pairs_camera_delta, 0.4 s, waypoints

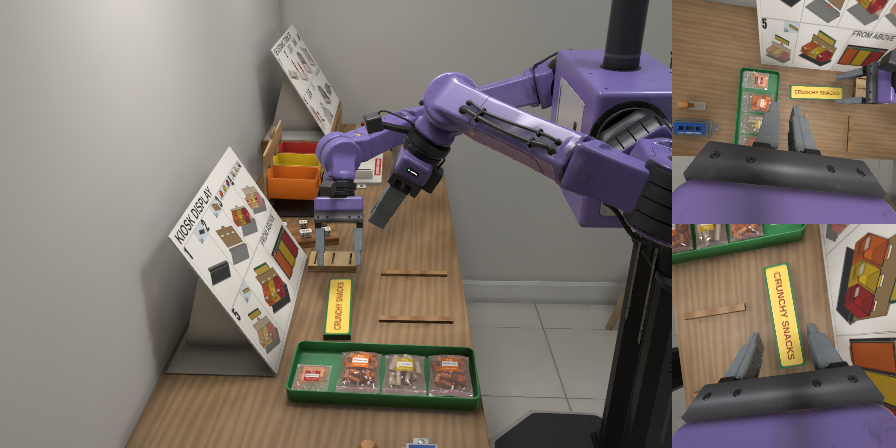R 6 70 1327, 1 100 -7, -100 1 6, 62. L 70 -15 1069, -46 75 47, 19 -43 88, 18. Base. Camera 725, -3 -90 -43

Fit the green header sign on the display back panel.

R: position x=+2 y=+63 z=+30 rotation rx=-0.1 ry=-0.6 rz=+0.2 | L: position x=+0 y=+0 z=+0 | base forward=+0 left=+0 turn_left=+0.0
